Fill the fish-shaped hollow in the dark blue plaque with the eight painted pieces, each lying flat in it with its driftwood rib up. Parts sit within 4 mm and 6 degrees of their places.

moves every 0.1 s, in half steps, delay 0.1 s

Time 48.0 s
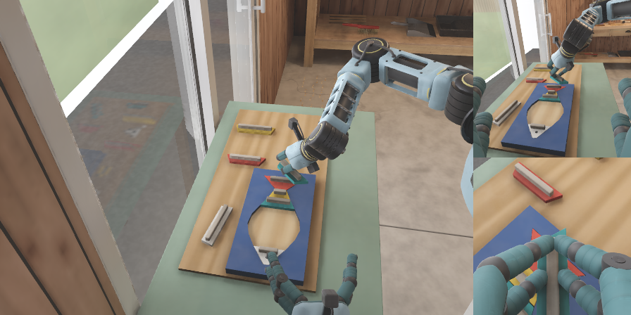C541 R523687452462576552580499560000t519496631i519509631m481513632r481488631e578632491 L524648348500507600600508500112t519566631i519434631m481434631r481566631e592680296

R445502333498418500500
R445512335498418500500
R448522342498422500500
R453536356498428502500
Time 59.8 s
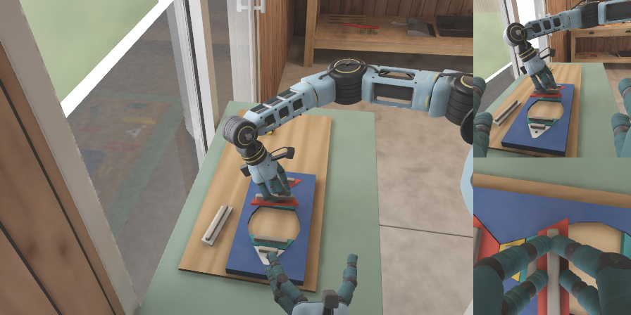C541 R519694435544590494486500401000t519493630i519506630m481513631r481489631e562635473 L524648348500507600600508500112t519566631i519434631m481434631r481566631e592680296

hold
hold
hold
hold
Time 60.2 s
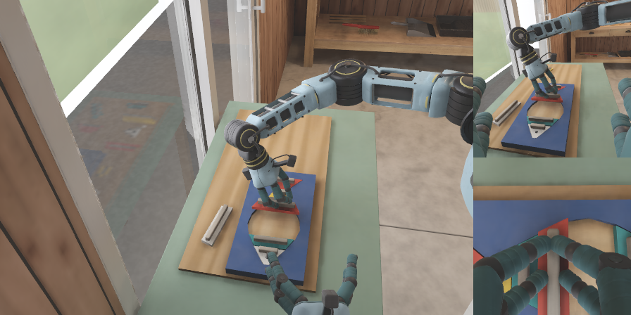C541 R519696433543590490478500402000t519493630i519506630m481513631r481489631e563636473 L524648348500507600600508500112t519566631i519434631m481434631r481566631e592680296

hold
hold
hold
R502500502
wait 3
R502506500
R502516500
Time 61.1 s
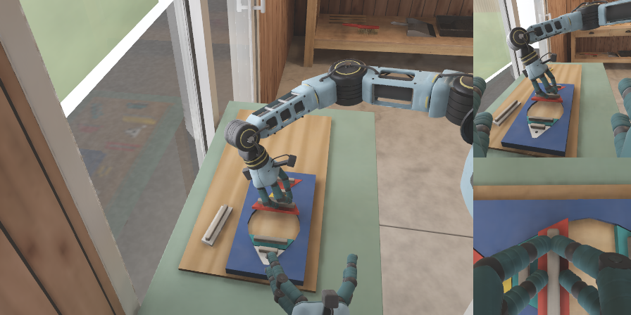C541 R519696433543590490478500402000t519493630i519506630m481513631r481489631e563636473 L524648348500507600600508500112t519566631i519434631m481434631r481566631e592680296

R502522500
R502524500
R504522500
R504520500
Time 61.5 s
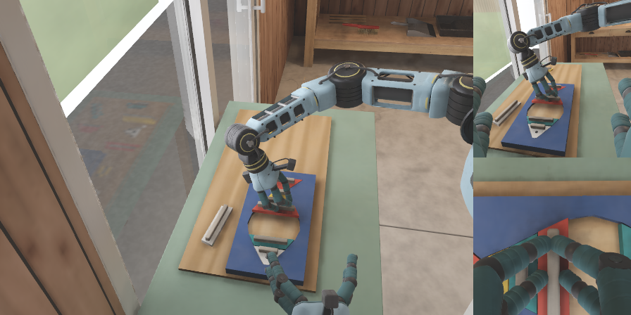C541 R519700433543590490478499402000t519493630i519506630m481513631r481489631e563637473 L524648348500507600600508500112t519566631i519434631m481434631r481566631e592680296

R504518502
R502516502
R502510502
hold
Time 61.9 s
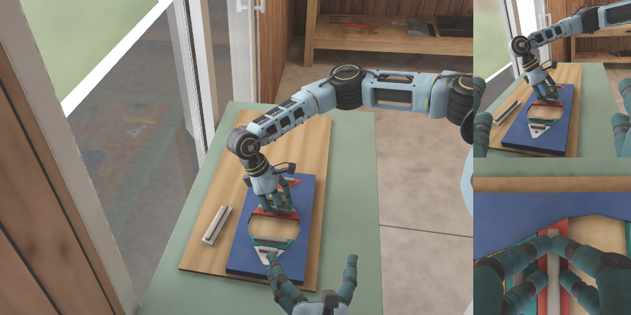C541 R519703434543590490478500402000t519493630i519506630m481513631r481489631e563638472 L524648348500507600600508500112t519566631i519434631m481434631r481566631e592680296

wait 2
Rt500501500i500498499m500495499r500505498
R502498500t500497500i500503500m500498499r500501499
Rt500494501i500508501m500501500r500497500
R502494500t500493501i500509501m500502500r500496500
R502482500r500496500
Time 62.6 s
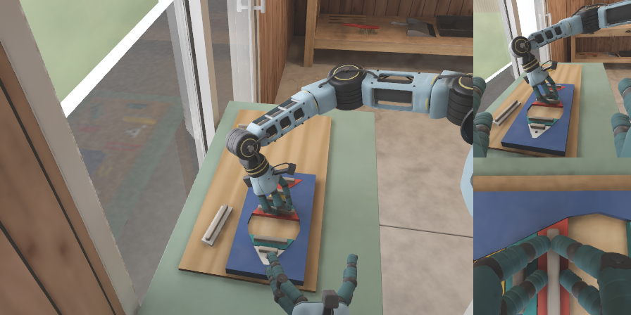C541 R519703434543590490478500402005t519489631i519510631m481514631r481487631e563638473 L524648348500507600600508500112t519566631i519434631m481434631r481566631e592680296

R502470500t500497500
R502458500r500499500
R502454500
R504464500
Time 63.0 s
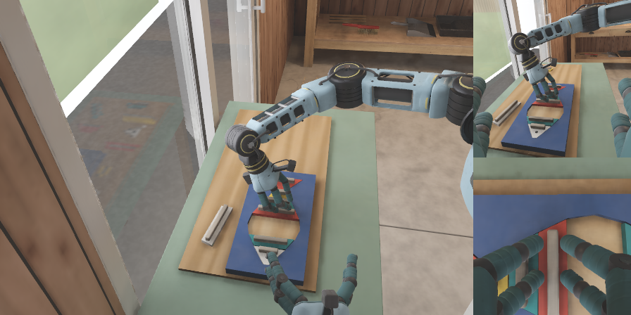C541 R519699434543590490478499402014t519485631i519515631m481515631r481484631e563636473 L524648348500507600600508500112t519566631i519434631m481434631r481566631e592680296

R504478500
hold
R502496500
hold
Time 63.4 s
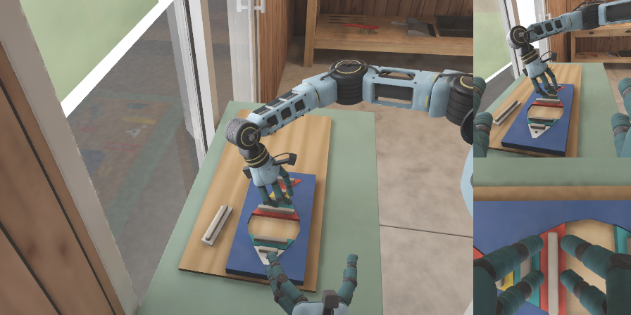C541 R519695434543590490478500402015t519485631i519515631m481516631r481484631e563635474 L524648348500507600600508500112t519566631i519434631m481434631r481566631e592680296

hold
R502494504500494500500t500491500i500509500m500509500r500491500
R501490514500488500500
R499484534500470498500
R495482555500454496500
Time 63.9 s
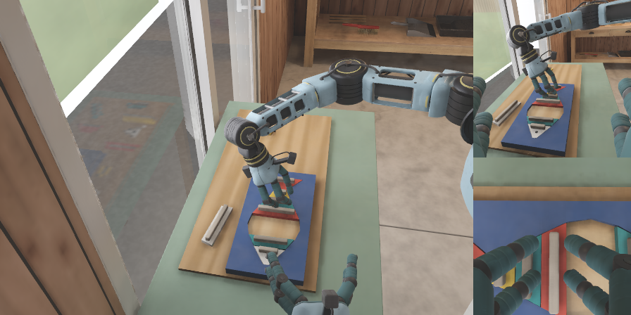C541 R519694435544590491482499402029t519477631i519522631m481522631r481478631e563635474 L524648348500507600600508500112t519566631i519434631m481434631r481566631e592680296

R493482575501434492500m500501500r500499500
R491484587503422492500e488478483
R491488595503414492500e491470489
R490490600505410491500
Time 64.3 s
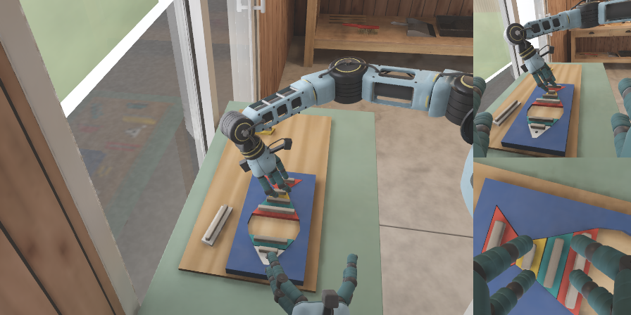C541 R518692447547588507516499401033t519476631i519524631m481524631r481476631e562632472 L524648348500507600600508500112t519566631i519434631m481434631r481566631e592680296

R488494602507410491500
R488496602507410491500
R488496600509410493500
R488498600509408493500
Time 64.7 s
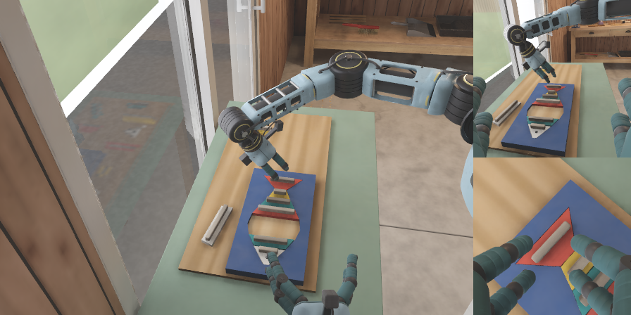C541 R515691463542585531560499420033t519476631i519524631m481524631r481476631e563629474 L524648348500507600600508500112t519566631i519434631m481434631r481566631e592680296

R486496598510408495500
R485496596510408495500
R485496596512410497500
R487498594512410497500
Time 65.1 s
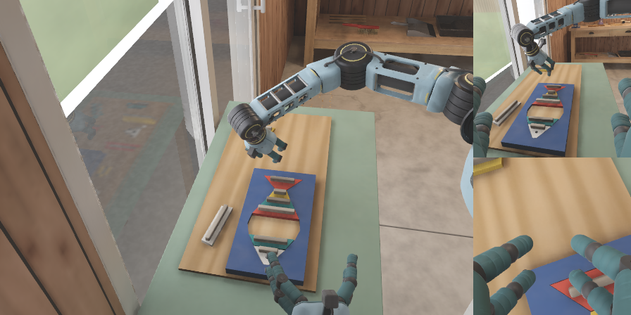C541 R512691479523583551591500459033t519476631i519524631m481524631r481476631e569627482 L524648348500507600600508500112t519566631i519434631m481434631r481566631e592680296

R487498594512410499500
R489498592512410501500
R489496592510410501500
R489496590510408503500
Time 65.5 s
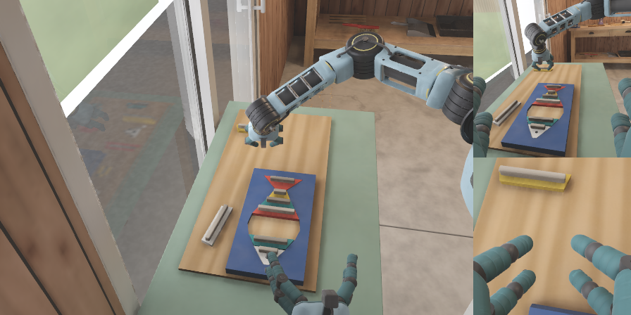C541 R509691495496579561600500506033t519476631i519524631m481524631r481476631e581626493 L524648348500507600600508500112t519566631i519434631m481434631r481566631e592680296

R489498590511408505500
R491498589511410505500
R493498589509410507500
R493498589507410507500
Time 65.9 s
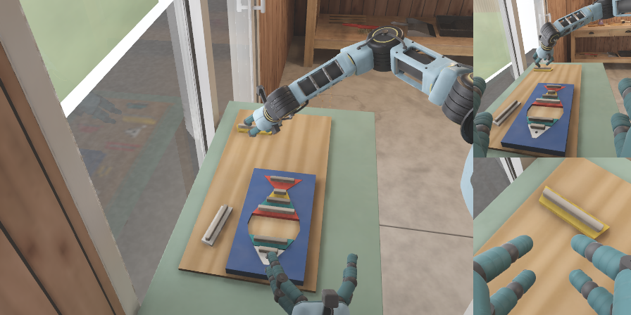C541 R507691509466576555585500553033t519476631i519524631m481524631r481476631e598628502 L524648348500507600600508500112t519566631i519434631m481434631r481566631e592680296

R493504591507410509500
R493514589507410511500
R496526583505418512500
R497534575503428512500
